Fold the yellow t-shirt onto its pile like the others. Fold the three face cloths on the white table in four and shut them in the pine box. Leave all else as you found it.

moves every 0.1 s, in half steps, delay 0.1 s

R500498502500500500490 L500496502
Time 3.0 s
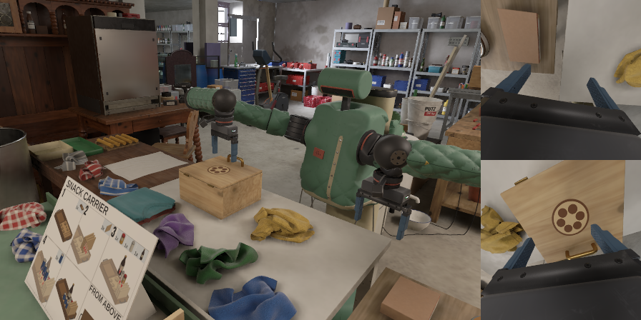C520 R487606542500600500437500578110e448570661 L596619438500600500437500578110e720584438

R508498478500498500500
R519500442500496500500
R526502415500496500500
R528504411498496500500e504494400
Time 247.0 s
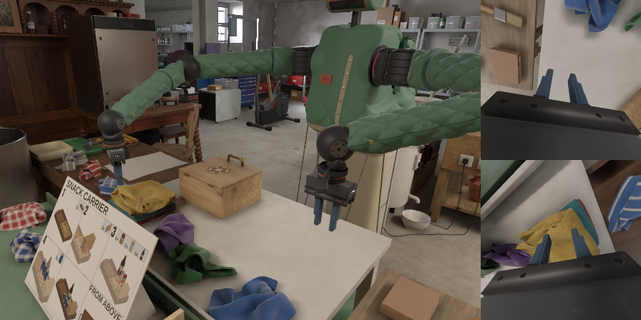C520 R392625519501600500454500589040e446529628 L556610425500600500427500568030e678516422

R500550504
R500550504
R502550504
R502546502
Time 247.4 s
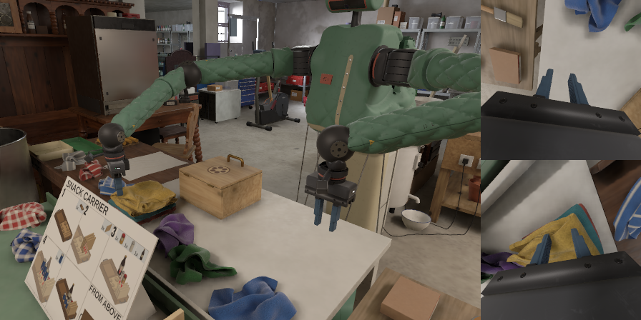C520 R392636519501600500454500589040e447536626 L556610425500600500427500568030e677516422

R502528502
hold
hold
hold
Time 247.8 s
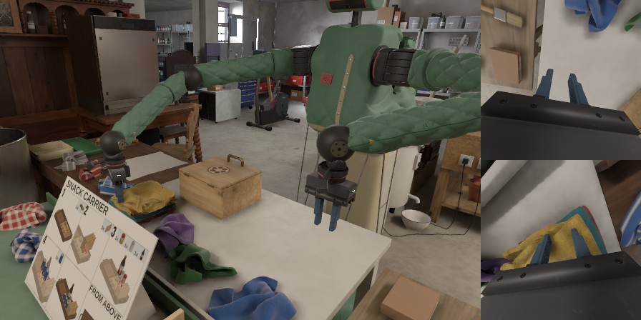C520 R392641519500600500454500589040e447539624 L556610425500600500427500568030e677516422

hold
hold
R502482506e504496480
R502456506
R502438504
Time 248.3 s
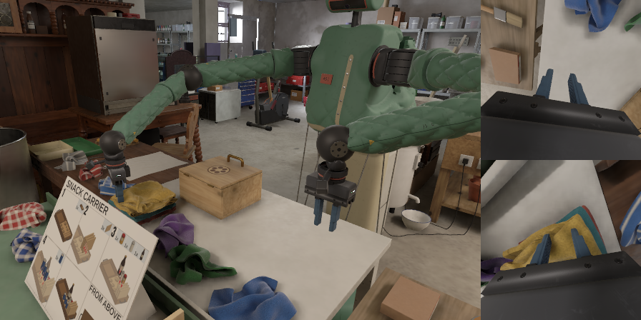C520 R392640519500600500454500589040e447538625 L555610425500600500427500568030e677516422

R502432504
R502430502
R502438504
R500460502
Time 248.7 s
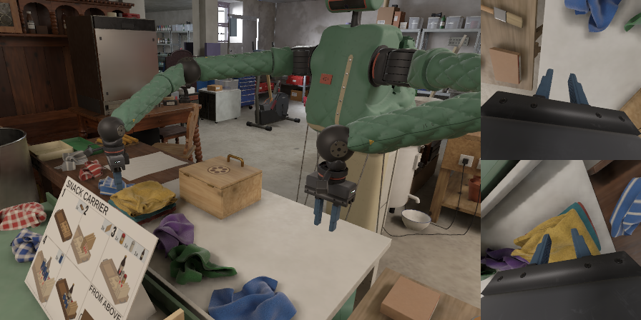C520 R392627519500600500454500589040e446530628 L556610425500600500427500568030e678516422

R500486502
hold
hold
R532484487500508500490
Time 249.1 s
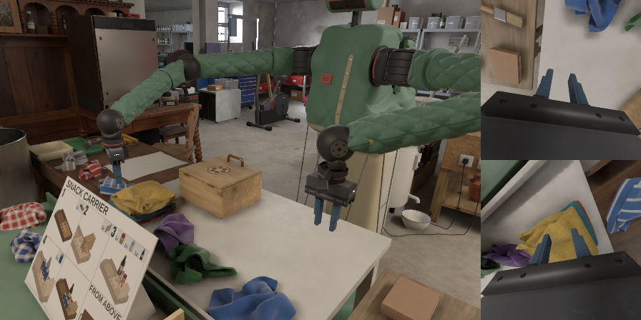C520 R392622519500600500454500589040e446528629 L556610425500600500427500568030e677516422

R565472469500514500500
R579466458500514500500
R577468460500514500500e507488464
R575470460500514500500e507488460
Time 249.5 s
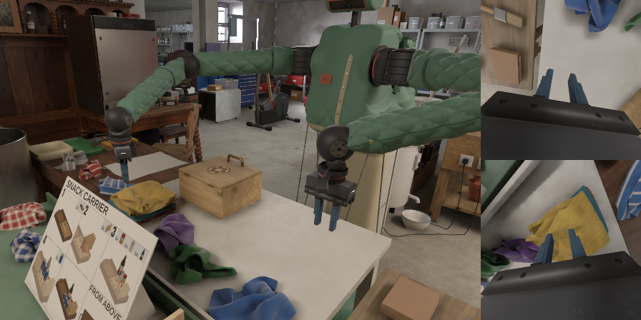C520 R403618513500600500461500592030e446525628 L556610425500600500427500568030e678516422

R573470459500514500500e509490460
R573482455500512500500e509502450
R569484449498510500500e513502440
R569494445500508498500
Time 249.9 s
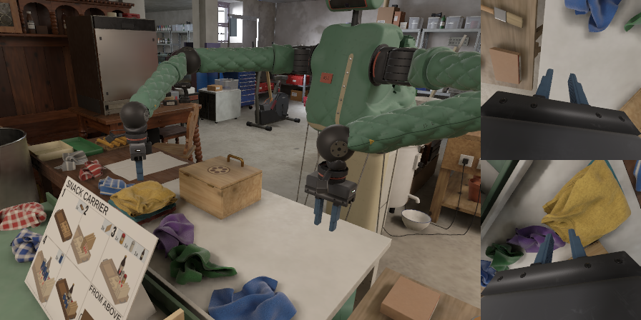C520 R419612503499600500471500596030e446520623 L555609425499600500427500568030e677515422

R567488441500506498500
R569500443500508500500
R567494443498508500500
R567494443500508500500
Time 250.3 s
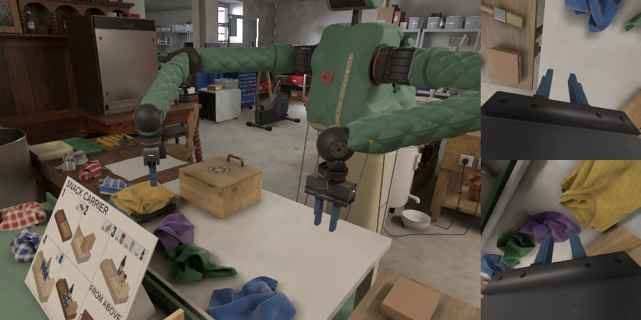C520 R434612490500600500477500597030e449520612 L556610425500600500427500568030e677515422

R567494443500508500500e526508421
R569494441500508500500
R567494443500508500500
R565492443498506500500
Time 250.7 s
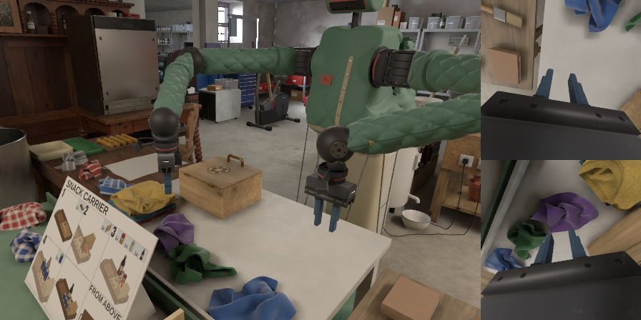C520 R449612476500600500483500598030e454520599 L556610425500600500427500568030e678517422

R567496445498506500500
R567494443500508500500
R565494441500508500500
R567494441498508500500
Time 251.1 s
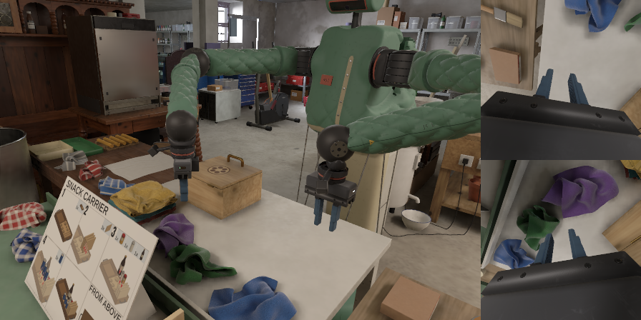C520 R463611463500600500488500599030e460521586 L556610425500600500427500568030e677516422

R567494443498508500500e548512421
R567494443500508500500
R563494447500508500500
R539498469
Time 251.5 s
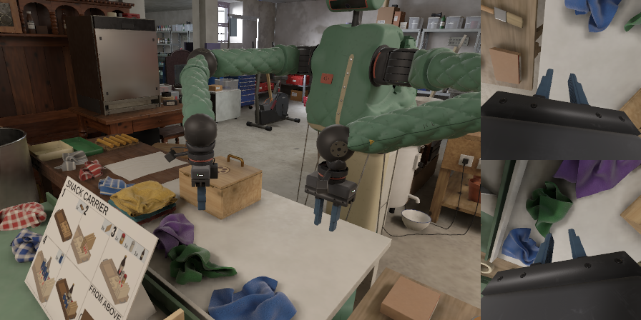C520 R477610449500600500494500600030e468520573 L556609425500600500427500568030e677515422

hold
R498496504
hold
R502498502498500500497 L498498504498502500497
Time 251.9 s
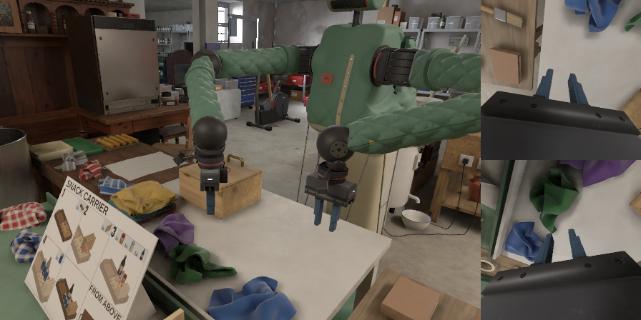C520 R482610445500600500496500600030e471521568 L556610425500600500427500568030e677515422

R506504492496504502497 L492504502496514500500
R508512482496508502500 L486512504492526500500
R508516478496510502500 L482516504490532502500
R506518478494510502500 L478518506488534502500
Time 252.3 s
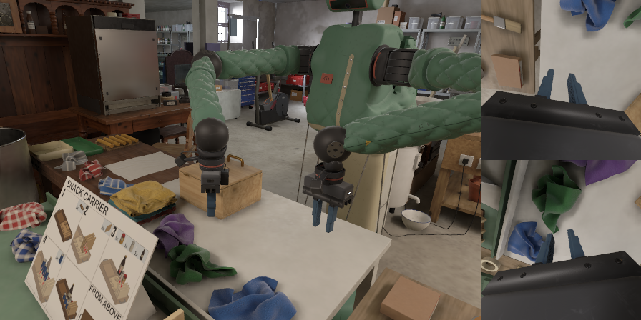C520 R483612443499600498499502600027e472522567 L554611425499600497434502575027e675516422

R506516478494510502500 L480516506488532500500
R506514478494510502500 L480516508490532500500
R508514478494510502500 L480514506490534502500
R508516478494510502500 L480516504488534502500e466502497
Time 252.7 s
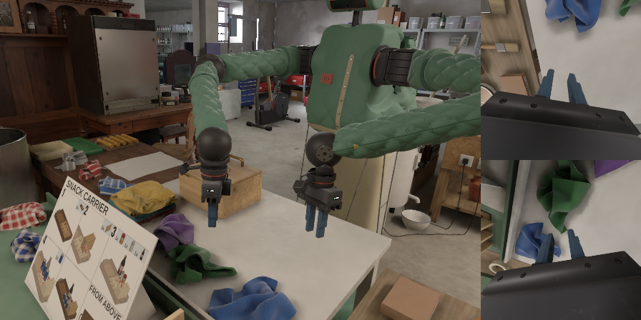C520 R484616437498600495507505600027e475525563 L549616426497599490454508589027e670517421

R508516478494510502500 L480516504488532502500
R508516480494510502500 L478514506490532502500
R506516478494510504500 L478516508490532500500
R506514478494510504500 L478514506490532502500
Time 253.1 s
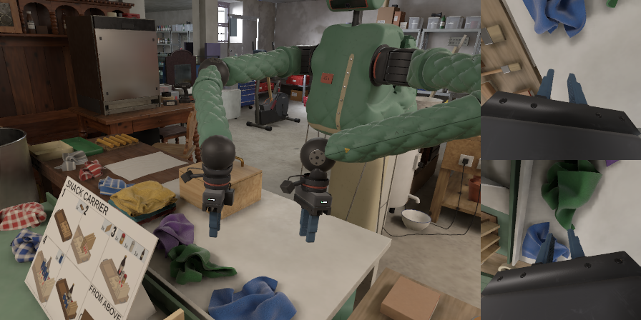C520 R486621432496600491514509599027e479529559 L545620427492598483478515596027e665517420

R508514478494510502500 L478514506488532502500
R508518480494510502500 L480518506488532500500
R506526482494510502500 L476526502488532498500e456510497
R506532484494510500500 L474532497486530498500e450508497
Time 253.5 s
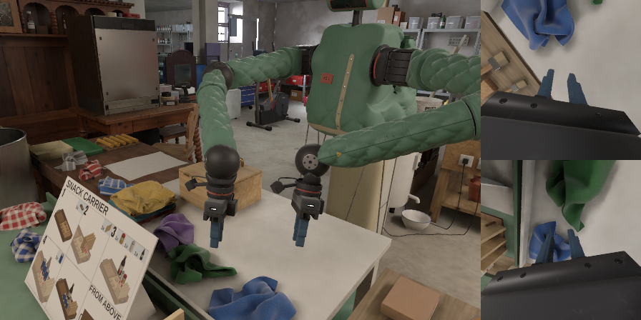C520 R487625426493599488522513597027e483532555 L540624427487597478502523597027e661519420

R504536484494510500500 L472534495484530498500
R504536484494510500500 L472536495484530496500
R506536482492512500500 L472538495484530496500
R506536482492512500500 L472538497484530496500
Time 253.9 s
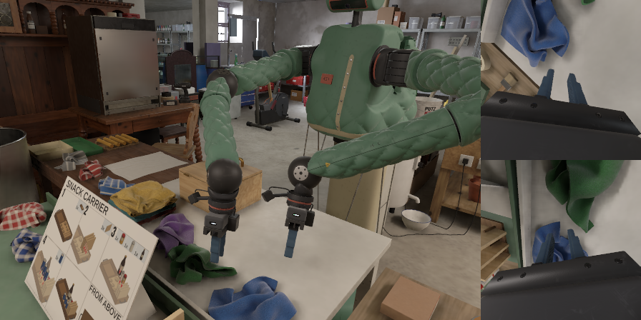C520 R488634421492599485529517594027e488538552 L533633426483594471525533591027e652520420

R506536484494512500500 L474536497484530498500
R508532486494510500500 L476532496486528498500
R504518492 L484518498490518498500
R500502500498502500500
